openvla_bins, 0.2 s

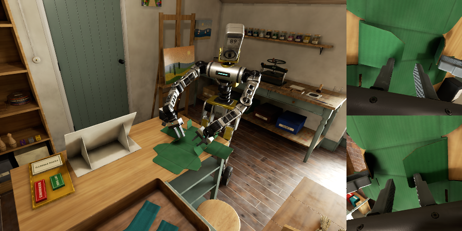R 54 142 1371, 43 89 11, -69 25 68, 35. L 153 180 1312, -50 54 68, -64 -75 13, 35. Base. Camera 845, 4 -88 -48

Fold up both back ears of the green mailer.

134 141 130 128 128 128 81 122 136 137 123 126 131 82 128 128 128
